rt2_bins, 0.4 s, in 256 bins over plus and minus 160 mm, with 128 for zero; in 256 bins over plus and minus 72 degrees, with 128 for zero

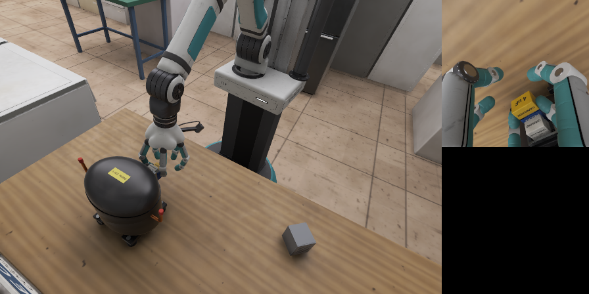R 618 50 88, 12 1 -99, 99 7 12, 61, tips 0 -40 147, 37 -12 146, 23 30 146, -24 30 146, -37 -12 147. Base. Camera 925 414 635, -61 -35 -71, -58 81 9

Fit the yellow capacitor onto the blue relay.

0 125 128 127 128 128 128 137 128 126 128 130 128 128 130 132 129 127 132 128 125 128 128 128 128 128
